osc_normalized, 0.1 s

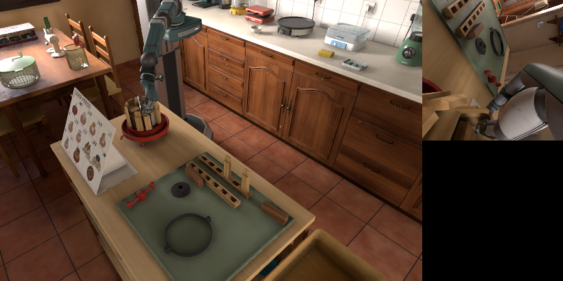R 545 -688 995, -14 -46 -87, 92 -39 5, 4, tips 15 33 125, 16 59 126, 7 45 66. Base. Camera 1485 -1342 1715, -50 59 -63, 77 63 -2

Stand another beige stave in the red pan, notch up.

[0.000, 0.000, 0.000, 0.000, 0.000, 0.000, 0.83, 0.000, 0.006, -0.003, 0.000, 0.000, 0.000, 0.000, 0.000, 0.000, 0.000, 0.000, 0.000]
